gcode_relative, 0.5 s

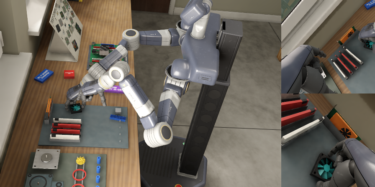R 562 234 23, 0 0 -100, 87 50 0, 43, tips 15 7 124, 15 86 125, 6 43 74, -10 40 66, -21 39 59. L 431 396 251, 1 0 -100, -100 0 -1, 72, tips 15 13 123, 15 -106 123, 6 -43 74, -10 -40 66, -21 -39 59. Base. Camera 123 1462 1293, 7 -75 -66, -98 -19 11

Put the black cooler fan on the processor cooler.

T1 G91 G1 X0.0 Y0.0 Z0.0 A0.0 B0.0 C0.0 S18.9
T1 M100 (thumb) 0.9 16.6 -0.9
T1 M100 (index) 0.8 -18.6 -0.9
T1 M100 (middle) 0.1 -0.3 -2.4
T1 M100 (ring) 0.1 0.0 -2.2
T1 M100 (little) 0.6 0.0 -3.2
T2 G91 G1 X0.0 Y0.0 Z0.0 A0.0 B0.0 C0.0 S72.2
